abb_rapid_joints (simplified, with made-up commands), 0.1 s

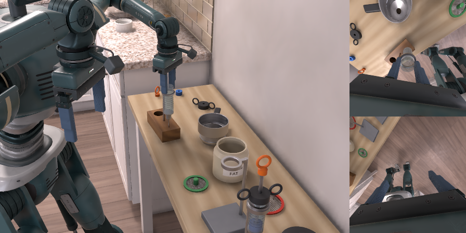R joints 134 55 -98 127 -53 97 -108, 297 -193 427, 1 0 -100, 1 -100 0, 106. L joints 73 108 -84 135 -94 78 -166, 249 410 205, 0 0 -100, -23 -97 0, 35. Torso joints 455. Base. Camera 688 -806 847, -28 82 -51, 95 32 0
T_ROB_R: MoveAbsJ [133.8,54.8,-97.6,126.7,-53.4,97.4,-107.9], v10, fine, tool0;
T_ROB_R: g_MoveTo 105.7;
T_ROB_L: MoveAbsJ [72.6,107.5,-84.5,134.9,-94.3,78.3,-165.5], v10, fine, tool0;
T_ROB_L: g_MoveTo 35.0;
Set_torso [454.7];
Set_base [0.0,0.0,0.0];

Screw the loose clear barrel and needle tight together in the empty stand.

T_ROB_R: MoveAbsJ [129.7,52.7,-98.1,128.2,-62.4,91.8,-111.4], v200, fine, tool0;
T_ROB_R: g_MoveTo 65.7;
T_ROB_L: MoveAbsJ [74.9,108.7,-78.8,135.2,-88.8,84.0,-166.6], v300, fine, tool0;
T_ROB_L: g_MoveTo 25.2;
Set_base [-0.3,0.2,0.0];
